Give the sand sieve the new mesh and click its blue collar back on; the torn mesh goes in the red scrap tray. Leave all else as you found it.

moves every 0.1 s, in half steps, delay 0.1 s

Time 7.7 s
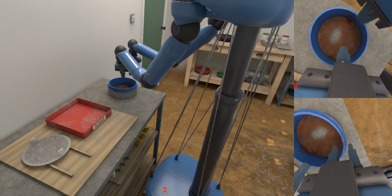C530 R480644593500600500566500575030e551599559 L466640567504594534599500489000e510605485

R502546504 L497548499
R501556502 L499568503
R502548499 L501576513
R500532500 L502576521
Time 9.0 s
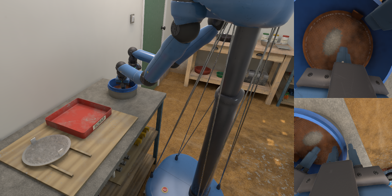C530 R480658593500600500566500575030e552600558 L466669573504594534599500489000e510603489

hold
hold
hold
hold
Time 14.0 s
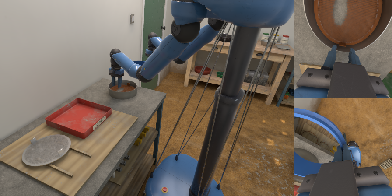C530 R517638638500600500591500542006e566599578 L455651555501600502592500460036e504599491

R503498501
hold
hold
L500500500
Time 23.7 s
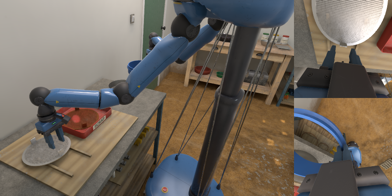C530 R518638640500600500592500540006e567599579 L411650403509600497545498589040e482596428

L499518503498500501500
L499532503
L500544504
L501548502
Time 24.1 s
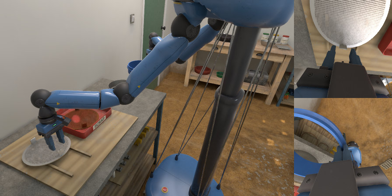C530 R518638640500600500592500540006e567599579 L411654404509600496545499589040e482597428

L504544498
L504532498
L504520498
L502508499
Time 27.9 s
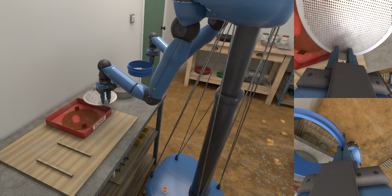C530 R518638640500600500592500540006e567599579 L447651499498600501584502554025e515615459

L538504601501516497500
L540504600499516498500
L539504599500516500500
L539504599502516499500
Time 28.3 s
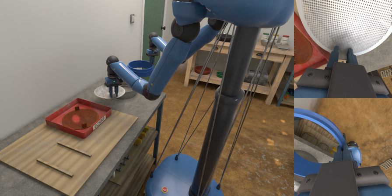C530 R518638640500600500592500540006e567599579 L456653521499600499590501543025e514613468

L537504599502516499500
L536502598502516499500
L535502589502516499500
L530502578502514499500
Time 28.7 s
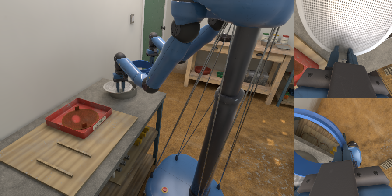C530 R518638640500600500592500540006e567599579 L464654543500600499595500532025e513609480

L521502556503508501500
L513500531503504501500
L505498513
hold
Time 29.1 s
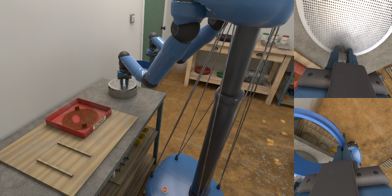C530 R518638640500600500592500540006e567599579 L468655553500600500596500526025e513605487

hold
hold
L502506499
L504514498
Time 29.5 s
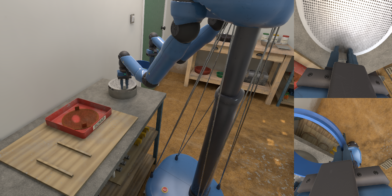C530 R518638640500600500592500540006e567599579 L468654554500600500597500526025e513605488

L504520498
L502524499
L500530500
L500536500
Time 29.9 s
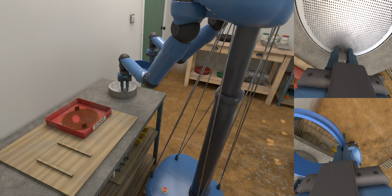C530 R518638640500600500592500540006e567599579 L469659554500600500596500526025e513605487

L500538500
L500538500
L500530500
L502520499500500500510
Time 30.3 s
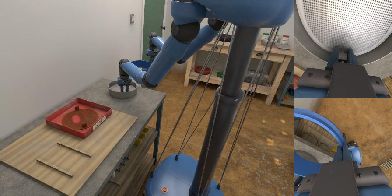C530 R518638640500600500592500540006e567599579 L469668554500600500596500526025e513605487

hold
L501502497
hold
hold
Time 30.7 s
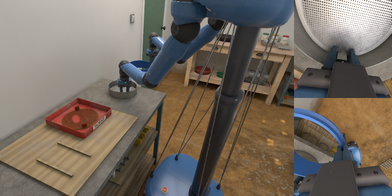C530 R518638640500600500592500540006e567599579 L469670554500600500596500526035e513605487

hold
R494498492498498501500 L500488500
R485498480498494501500 L500474500
R472500464498488501500 L500452500
R459502448498482501500 L499432498
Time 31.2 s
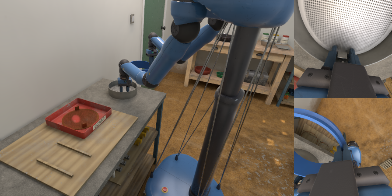C530 R517638638500600500591500542006e566599578 L469668554500600500596500526035e513605487

R444504432498476501500 L495422498
R435504421498472501500 L488420496502500499465
R432504415496470502500 L471430497504502500500
R432506415496470502500 L450444495505502502500
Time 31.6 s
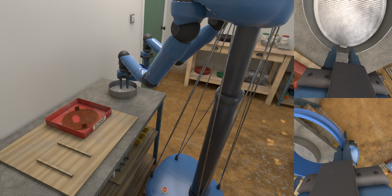C530 R505639624501600499582500557006e562600572 L468651554500600501596500526035e512604488

R431508416496474502500 L430452492507502501500
R431506418496478502500 L418456491510502502500
R435504423498486501500 L421462492510502502500
R443504431498492501500 L432468493508502503500
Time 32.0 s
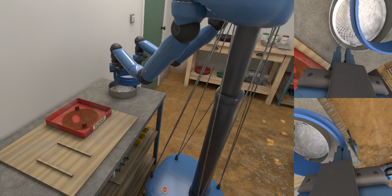C530 R490641606501600497569501573006e555600565 L453640552499600507597500525007e504600489

R460504450 L452476494506500504500
R476502469 L474486496505500502500
R490500487 L490494498
R498498496 L498498501
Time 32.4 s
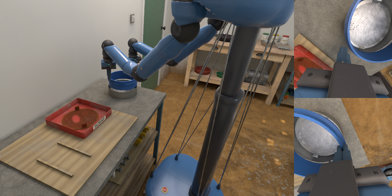C530 R480643594502600497566501575006e550598560 L442635551497599512597500524000e498597489

hold
hold
R500506500 L505506502497500499500
R500514500501500502500 L509514505493500499500
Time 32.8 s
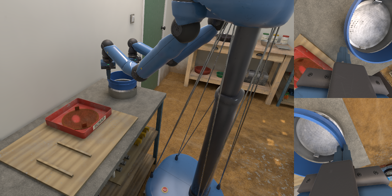C530 R480643594501600496566502575006e550598560 L442635551497599512597500524000e498596489

R502520499 L514526512488500498500
R502526499500500500500 L518536516488500496500
R500538500 L517540515488500498500
R500544500 L513542510491500499500
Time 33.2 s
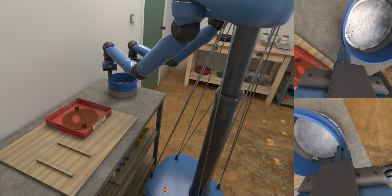C530 R480647594501600497566501575006e550599560 L444641553499600505597500524000e498594492

R502538499 L506540504496500500500
R501526497 L503536501
R501512497 L502530499
R502504499 L502526499
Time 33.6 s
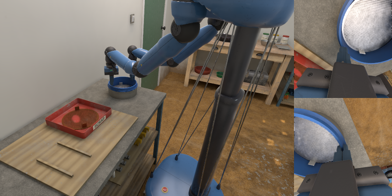C530 R480656594502600497566501575006e551599559 L446650555500600500597500524000e499593494

R500506500 L502522499500500500500
R500512500 L502520499
R500520500 L500524500
R500524500 L500528500
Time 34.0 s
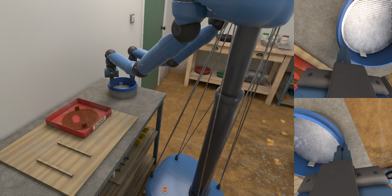C530 R480656594501600497566501575006e551599559 L446653555499600500597501524000e498593494

R500524500
L502528499
hold
hold
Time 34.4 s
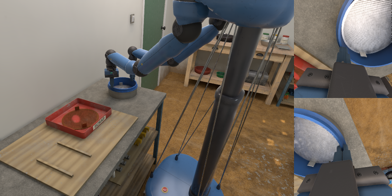C530 R480657594501600497566501575006e550598560 L446654555499600500597501524000e498592495

R500518500 L502518499
R500512500 L500506500
R500504500 L498482496
R500498500 L494458492
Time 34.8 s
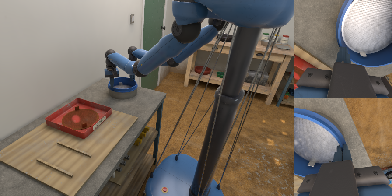C530 R480657594501600497566501575006e551599560 L446654555499600500597501524000e498593495

R500494500 L484448483
R500490500 L479452476
R500488500 L481464475
R499488498 L489478483
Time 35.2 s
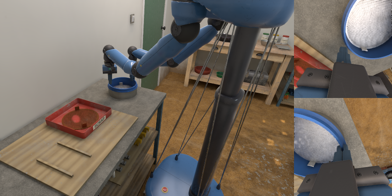C530 R480656594501600497566501575006e551599559 L443644551500600500597500524000e497594493

L494490492
hold
hold
hold
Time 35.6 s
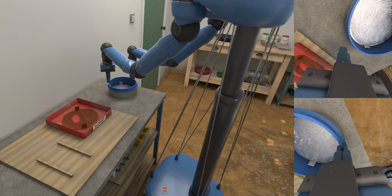C530 R480655594502600498566500575006e551599559 L441641549500600500597500524000e496593492

R502498499
R502500499
R500504500
R500506500500500500515
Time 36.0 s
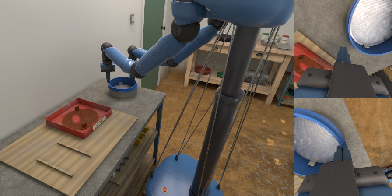C530 R480656594501600497566501575006e551599559 L441641549500600500597500524000e496593492

hold
hold
hold
hold
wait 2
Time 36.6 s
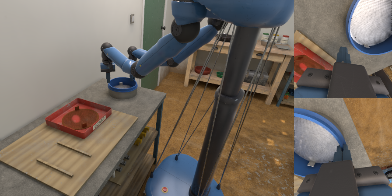C530 R480657594502600497566501575006e551599559 L441641549500600500597500524000e496593492

hold
hold
hold
R502498499500500500540 L501498497500500500540
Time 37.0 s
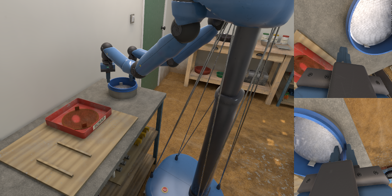C530 R480656594501600497566501575021e551599559 L441641549500600500597500524000e496593492

R502492499 L500496489500500500540
R500480500 L500492480500500500540
R500462500 L501490476500500500540
R502446499 L501490476500500500540
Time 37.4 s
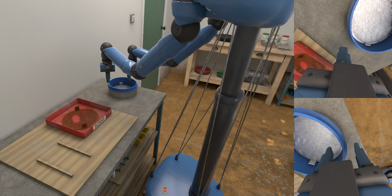C530 R480653594501600497566501575061e551599559 L441640546500600500597500524006e497595491

R512446504501500502500 L500494485500500500540
R523452508502500504500 L500498496499500498532
R534464514502500506500
R537474517504500505500 L500500500500500500500
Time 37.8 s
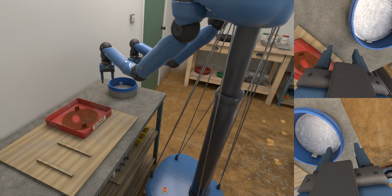C530 R483643594500600498566502575061e553600559 L441639544500600500597500524057e497596489

R531484513503500503500
R521490509501500502500 L500498500
hold
hold
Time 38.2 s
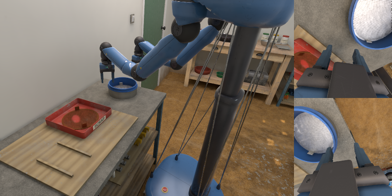C530 R489639597496600500566502575061e558604559 L441639544500600500597500524060e497596489

hold
hold
hold
hold
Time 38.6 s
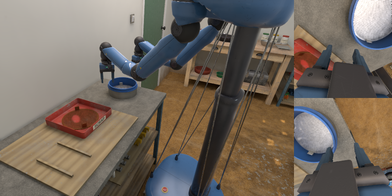C530 R489639597497600500566502575061e558604559 L441639544500600500597500524060e497596489

hold
hold
hold
hold
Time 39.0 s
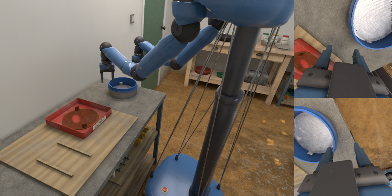C530 R489639597497600500566502575061e558604559 L441639544500600500597500524060e497596489

hold
hold
hold
hold
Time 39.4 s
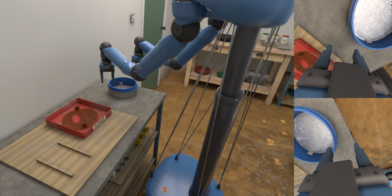C530 R489639597497600500566502575061e558604559 L441639544500600500597500524060e497596489

done
